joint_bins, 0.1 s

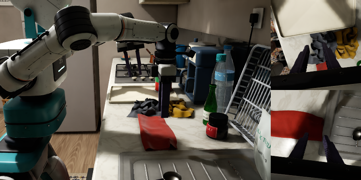R joints 126 29 -123 79 -56 84 39, 525 -197 135, 0 0 -100, 1 -100 0, 45. L joints 108 50 -81 107 100 -103 -31, 451 225 171, 17 0 -99, 99 0 17, 39. Torso joints 335. Base. Camera 389 -973 446, 5 96 -29, 100 -5 0

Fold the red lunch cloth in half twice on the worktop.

126 132 127 132 126 124 128 90 128 128 128 128 128 128 128 79 128 128 128 128
